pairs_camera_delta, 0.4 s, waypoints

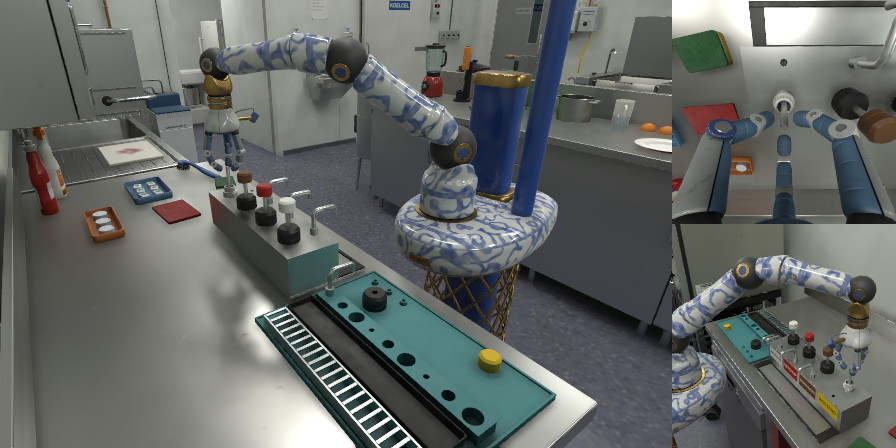R -290 -158 1124, 0 91 42, 8 42 -90, 26, tips 0 -21 147, 18 10 147, -18 11 146. Base. Camera 1429, -1 -90 -43

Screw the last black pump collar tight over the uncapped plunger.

position x=+24 y=-59 z=-57 rotation rx=+0.0 ry=-6.2 rz=-2.9 grip=+34 thumb thumb_x=+0 thumb_y=-17 thumb_z=+0 index index_x=+15 index_y=+9 index_z=+0 middle middle_x=-15 middle_y=+8 middle_z=+0 | base forward=+0 left=+0 turn_left=+0.0
